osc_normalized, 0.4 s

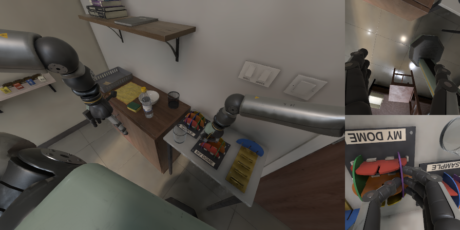R 534 -8 872, 10 13 -99, 26 95 15, 2, tips 0 -11 145, 23 9 146, 0 8 147, -23 8 147. L 297 406 1053, 0 0 -100, 0 -100 0, 126, tips 0 76 145, 23 -74 147, 0 -74 147, -23 -74 147. Base. Camera 127 34 1459, 62 27 -74, 41 -91 0

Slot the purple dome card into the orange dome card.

[0.000, 0.001, 0.006, 0.000, 0.000, 0.000, 0.86, 0.000, -0.008, -0.002, 0.000, 0.016, -0.003, 0.000, 0.013, -0.002, 0.000, 0.030, -0.002, 0.000, 0.000, 0.000, 0.000, 0.000, 0.000, -1.00, 0.000, 0.000, 0.000, 0.000, 0.000, 0.000, 0.000, 0.000, 0.000, 0.000, 0.000, 0.000, 0.000, 0.000, 0.000]
